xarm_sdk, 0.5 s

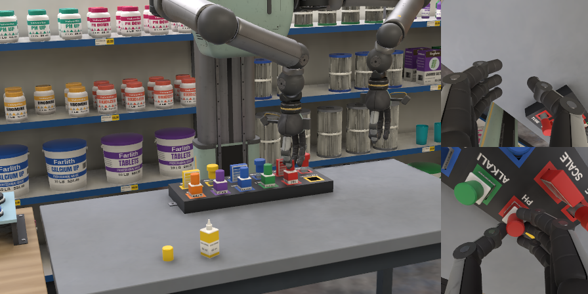R 305 50 99, 1 0 -100, -71 70 0, 19, tips 0 -17 145, 23 12 145, 0 19 148, -23 10 145. L 278 354 139, 1 0 -100, 71 -71 1, 36, tips 0 28 145, 23 -26 147, 0 -26 147, -23 -25 147. Base. Camera 1908 -711 608, -92 31 -25, 33 94 -3
right.set_servo_cartesian([305.1, 49.8, 99.5, -179.8, 0.4, -134.4])
right.set_gripper_position(125)
right.move_thumb(0.0, -17.4, 144.9)
right.move_index(23.0, 11.6, 145.2)
right.move_middle(0.0, 18.8, 147.5)
right.move_ring(-23.0, 9.7, 145.2)
left.set_servo_cartesian([277.9, 354.2, 139.3, 179.6, -0.2, 45.1])
left.set_gripper_position(241)
left.move_thumb(0.0, 27.6, 144.8)
left.move_index(23.0, -25.6, 146.8)
left.move_middle(0.0, -25.8, 146.6)
left.move_ring(-23.0, -24.9, 146.7)
base.move(0.0, 0.0, 0.0)

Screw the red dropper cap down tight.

right.set_servo_cartesian([303.3, 49.6, 99.0, -180.6, 0.2, -201.9])
right.set_gripper_position(25)
right.move_thumb(0.0, -16.3, 144.5)
right.move_index(23.0, 12.2, 145.4)
right.move_middle(0.0, 16.8, 147.0)
right.move_ring(-23.0, 9.4, 145.6)
left.set_servo_cartesian([277.9, 354.2, 139.6, 179.6, -0.2, 45.1])
left.set_gripper_position(239)
left.move_thumb(0.0, 28.0, 144.7)
left.move_index(23.0, -25.3, 146.4)
left.move_middle(0.0, -26.0, 146.4)
left.move_ring(-23.0, -25.0, 146.4)
